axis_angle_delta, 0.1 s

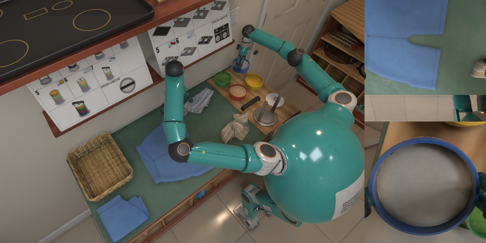R 684 -231 94, -1 1 -100, -50 86 1, 102, tips 0 -62 146, 12 58 147, -12 58 147. L 484 368 288, -1 0 -100, 0 -100 0, 126, tips 0 75 145, 12 -74 147, -12 -74 147. Base. Camera -90 689 1148, 48 -29 -83, -55 -84 -3

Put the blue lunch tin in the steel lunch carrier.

right position: -3.1 1.1 3.2; rotation: 0.00 -0.02 1.00 2.5; gripper: 8.7; thumb: 0.0 2.7 0.0; index: 0.0 -2.1 0.0; middle: 0.0 -2.1 0.1
left position: 0.0 0.0 0.0
base: 0.0 0.0 0.0
